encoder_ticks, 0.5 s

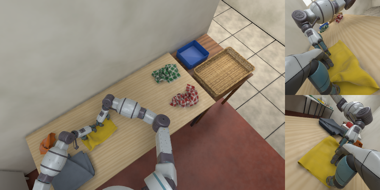R joints 90 35 -56 81 97 -83 -65, 771 -111 22, 0 3 -100, -21 98 3, 49, tips 21 23 153, 30 92 155, 6 93 155. L joints 101 41 -78 95 93 -56 -31, 743 46 21, 1 -1 -100, -21 98 -1, 72, tips 21 -11 153, 30 -103 154, 6 -103 154. Torso joints 379. Base. Camera 175 -168 1500, 38 -22 -90, -56 -83 -4
3070,2442,1416,2972,3149,1107,1309,49,21,23,153,30,92,155,6,93,155,3195,2513,1161,3134,3101,1410,1699,72,21,-11,153,30,-103,154,6,-103,154,379,0,0,2048

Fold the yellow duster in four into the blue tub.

3069,2443,1417,2967,3150,1106,1305,54,21,19,154,30,93,154,6,93,155,3192,2521,1164,3138,3104,1410,1693,108,21,5,154,30,-120,154,6,-127,153,378,0,0,2048
